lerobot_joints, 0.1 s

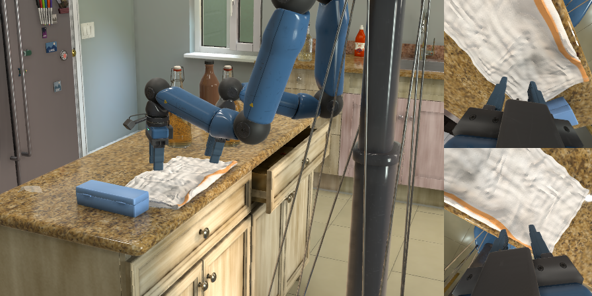R joints -31 -8 115 -4 -92 -9, 394 -49 984, 25 6 -97, 61 -78 11, 46. L joints -13 12 96 2 -102 -128, 510 113 997, 8 -4 -100, -62 78 -8, 46. Torso joints 845. Base. Camera -286 1694 1579, 33 -90 -29, -94 -35 0
{"right_j1.pos": -30.7, "right_j2.pos": -8.3, "right_j3.pos": 114.9, "right_j4.pos": -4.2, "right_j5.pos": -92.2, "right_j6.pos": -8.7, "right_grip.pos": 49, "left_j1.pos": -12.6, "left_j2.pos": 11.5, "left_j3.pos": 95.8, "left_j4.pos": 1.6, "left_j5.pos": -102.5, "left_j6.pos": -128.3, "left_grip.pos": 49, "t1.pos": 845.0, "forward.pos": 0.0, "left.pos": 0.0, "turn_left.pos": 0.0}

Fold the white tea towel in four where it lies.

{"right_j1.pos": -35.3, "right_j2.pos": -5.9, "right_j3.pos": 112.4, "right_j4.pos": -6.0, "right_j5.pos": -90.1, "right_j6.pos": 13.8, "right_grip.pos": 49, "left_j1.pos": -15.6, "left_j2.pos": 20.5, "left_j3.pos": 84.4, "left_j4.pos": 1.1, "left_j5.pos": -102.0, "left_j6.pos": -143.1, "left_grip.pos": 49, "t1.pos": 845.0, "forward.pos": -0.2, "left.pos": 0.0, "turn_left.pos": 0.0}
